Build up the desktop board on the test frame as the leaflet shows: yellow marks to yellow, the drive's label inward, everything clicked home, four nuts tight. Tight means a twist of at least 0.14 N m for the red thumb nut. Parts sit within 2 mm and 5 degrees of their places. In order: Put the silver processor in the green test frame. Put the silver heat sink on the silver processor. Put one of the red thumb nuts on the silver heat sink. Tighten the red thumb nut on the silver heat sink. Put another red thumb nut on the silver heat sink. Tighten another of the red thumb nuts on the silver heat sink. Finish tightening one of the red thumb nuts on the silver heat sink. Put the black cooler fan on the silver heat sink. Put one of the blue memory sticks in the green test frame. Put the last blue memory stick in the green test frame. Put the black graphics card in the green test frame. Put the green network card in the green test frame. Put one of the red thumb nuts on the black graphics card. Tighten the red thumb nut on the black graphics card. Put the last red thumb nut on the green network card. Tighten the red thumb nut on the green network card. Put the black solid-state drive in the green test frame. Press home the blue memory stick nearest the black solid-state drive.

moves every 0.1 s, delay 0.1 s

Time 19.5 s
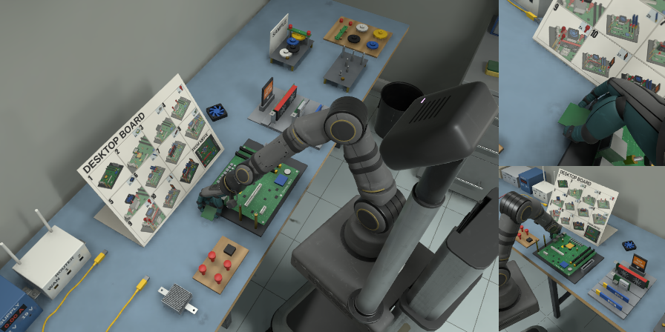C552 R469786428490596475410502544023t513516604i512564605m506538553e552685424

R496493496513505494500t501513497i502486497
R496494496514505493500t501514497
R496494496515506493500m500500499e489512429
R495493496516506492500
R494493495519507490500
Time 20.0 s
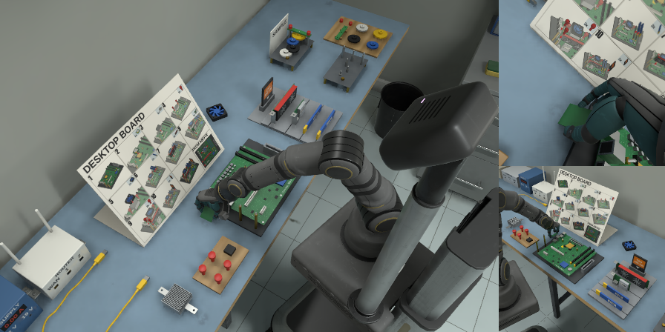C552 R468785427497600492414502551022t513516604i513563605m506538553e547685398

R493494493522509487500
R492493492524509485500
R492493491525510484500
R493495491525510484500
R493497491524510483500
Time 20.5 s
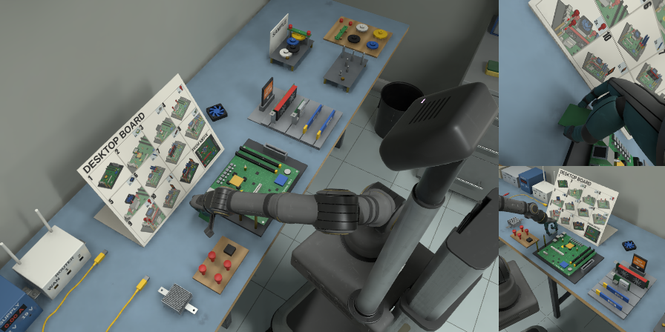C552 R466783425515597517420502560022t513516604i513563605m506538552e542698372

R494500492523510482500t501513498
R494501492522510481500t501509499i501491499
R494503493521510480500t500506499i500494499m500500501
R493503493521510479500
R493503494520510479500m500500502
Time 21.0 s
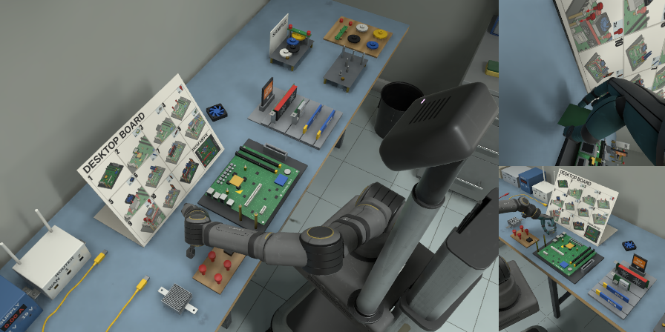C552 R464782422541581541429500570023t513515604i513563605m506538552e536718362

R495503495518509480500
R497503497512507486500
hold
hold
hold
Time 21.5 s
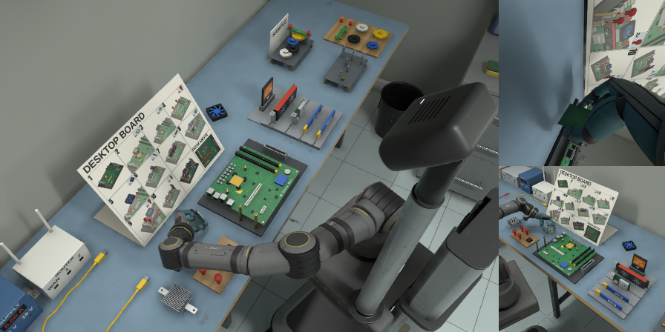C552 R462782421562560551437500578023t513515604i512563605m506538554e527732368

hold
hold
R501501501
R500503500i501494500m500499501
R499504499t500506500i501495500
R497504498t500505500m500499502
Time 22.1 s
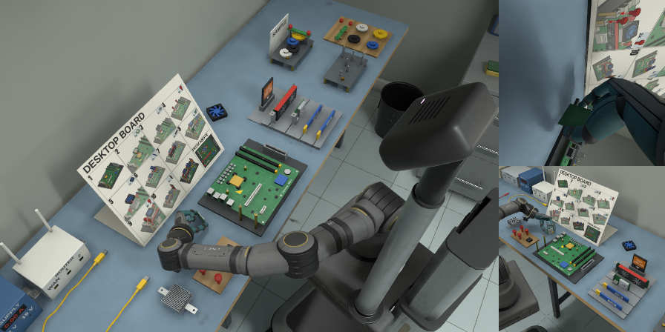C552 R463783420563559551437500578023t513515604i512564605m506537555e527733368

R496503498
R496503497499500502500
R495502497498500503500
R496502497497500504500m500500501
R497502498497500503500
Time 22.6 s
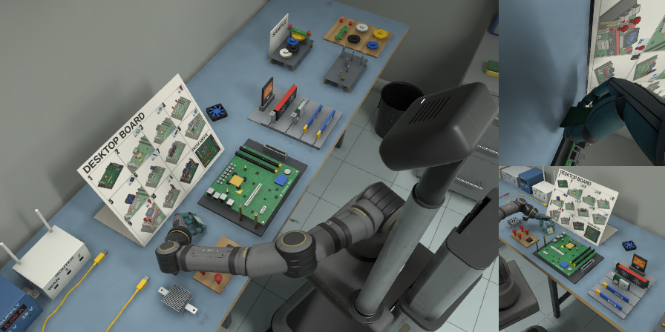C552 R461784419562561550437500578023t512515605i513564606m506537556e526734369

hold
hold
hold
hold
R499500501498500502500
